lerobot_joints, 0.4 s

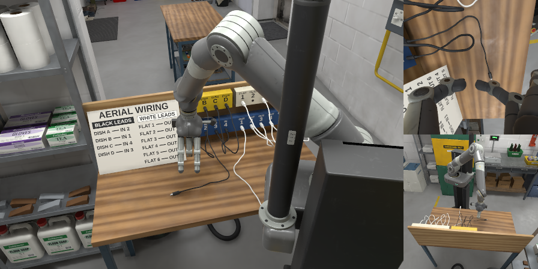R joints -85 43 -34 103 -134 -45 33, 357 484 172, 6 6 -100, -98 -20 -7, 17, tips 0 -21 158, 30 125 157, 0 19 160, -30 124 157. Torso joints 883. Base. Camera -557 218 944, 78 18 -59, 20 -98 -4
{"j1.pos": -85.3, "j2.pos": 43.0, "j3.pos": -33.9, "j4.pos": 103.5, "j5.pos": -133.7, "j6.pos": -45.4, "j7.pos": 33.3, "grip.pos": 11, "thumb_x.pos": 0.0, "thumb_y.pos": -21.3, "thumb_z.pos": 158.0, "index_x.pos": 30.3, "index_y.pos": 124.9, "index_z.pos": 156.6, "middle_x.pos": 0.0, "middle_y.pos": 19.2, "middle_z.pos": 160.0, "ring_x.pos": -30.3, "ring_y.pos": 124.1, "ring_z.pos": 157.3, "t1.pos": 882.6, "forward.pos": 0.0, "left.pos": 0.0, "turn_left.pos": 0.0}

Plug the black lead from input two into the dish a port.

{"j1.pos": -86.2, "j2.pos": 48.6, "j3.pos": -26.3, "j4.pos": 101.7, "j5.pos": -134.9, "j6.pos": -42.2, "j7.pos": 19.9, "grip.pos": 11, "thumb_x.pos": 0.0, "thumb_y.pos": -21.3, "thumb_z.pos": 158.2, "index_x.pos": 30.3, "index_y.pos": 125.7, "index_z.pos": 156.2, "middle_x.pos": 0.0, "middle_y.pos": 19.1, "middle_z.pos": 160.0, "ring_x.pos": -30.3, "ring_y.pos": 123.8, "ring_z.pos": 157.5, "t1.pos": 882.6, "forward.pos": -0.1, "left.pos": 0.0, "turn_left.pos": 0.0}
